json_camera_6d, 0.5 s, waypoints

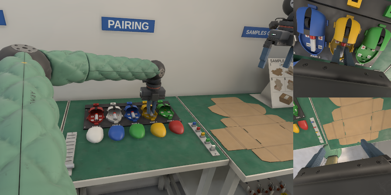R 480 -124 695, -8 89 44, 96 -5 27, 110. L 20 66 905, -8 89 45, 97 -4 25, 13. Base. Camera 494, 8 -89 -45
{"right": {"position": [0.480, -0.124, 0.695], "rotation": [-0.266, -0.448, 0.854, 0.961, -0.050, 0.273], "gripper": 0.110}, "left": {"position": [0.020, 0.066, 0.905], "rotation": [-0.237, -0.452, 0.860, 0.968, -0.036, 0.248], "gripper": 0.013}, "base": [0.000, 0.000, 0.000]}

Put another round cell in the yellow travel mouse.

{"right": {"position": [0.480, -0.124, 0.694], "rotation": [-0.266, -0.448, 0.853, 0.961, -0.052, 0.272], "gripper": 0.110}, "left": {"position": [0.019, 0.078, 0.910], "rotation": [-0.237, -0.451, 0.860, 0.968, -0.035, 0.248], "gripper": 0.000}, "base": [0.000, 0.000, 0.000]}
